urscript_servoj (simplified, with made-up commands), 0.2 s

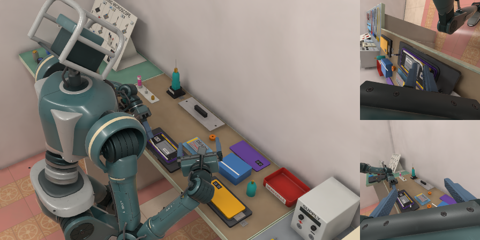R joints -11 19 56 135 -65 89 -52, 300 -290 275, 58 81 -7, 81 -56 20, 110. L joints 26 53 -54 125 -99 51 -131, 314 56 47, 0 -77 -64, 0 64 -77, 14. Torso joints 330. Base. Camera -321 -1067 1203, 44 63 -64, 82 -57 0
right: servoj([-0.1951, 0.3397, 0.9694, 2.3514, -1.1297, 1.5585, -0.8990])
right: rq_move(0)
left: servoj([0.4489, 0.9197, -0.9412, 2.1833, -1.7269, 0.8954, -2.2869])
left: rq_move(223)
set_torso([0.330])
set_base([0.000, 0.000, 0.0000])

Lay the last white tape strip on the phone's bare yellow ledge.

left: servoj([0.4510, 0.9634, -0.9163, 2.2020, -1.6758, 0.8990, -2.3082])
